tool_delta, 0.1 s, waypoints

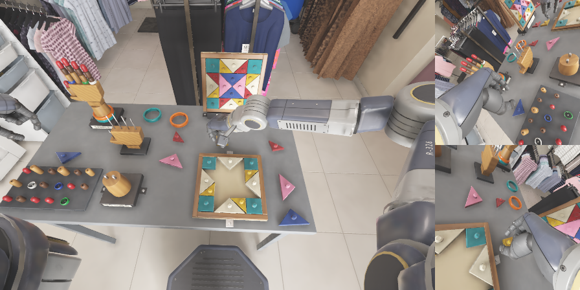R 2 545 397, 0 100 0, -75 1 66, 14, tips 15 26 125, 15 68 126, 6 44 74, -10 40 66, -22 39 60. L -513 396 323, 0 100 0, -60 0 -80, 14, tips 15 -27 124, 15 -68 125, 7 -44 74, -10 -40 66, -21 -39 59. Base. Head 2 55. Camera 617, 0 82 57, 100 0 0

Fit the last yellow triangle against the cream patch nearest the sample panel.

R468520511499500510501t500501500i500500500m500500500r500500500l500500500 L500500500t500500500i500500500m500500500r500500500l500500499 B500500500
